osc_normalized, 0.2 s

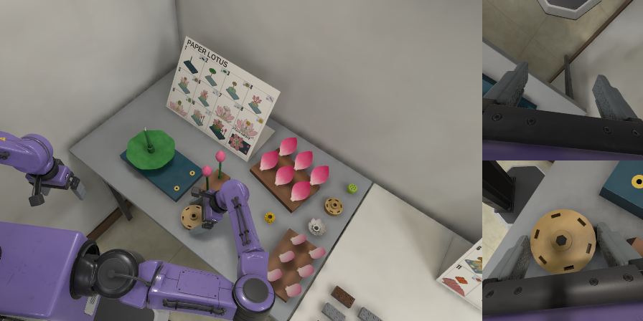R 338 -345 21, -11 60 -79, 98 18 1, 94. L 300 20 179, 0 0 -100, 0 100 0, 94. Base. Camera -79 -472 1085, 53 0 -85, 11 -99 7

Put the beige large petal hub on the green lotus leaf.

[0.002, 0.001, -0.003, 0.000, 0.000, 0.000, -1.00, 0.000, 0.000, 0.000, 0.000, 0.000, 0.000, -1.00, 0.000, 0.000, 0.000]
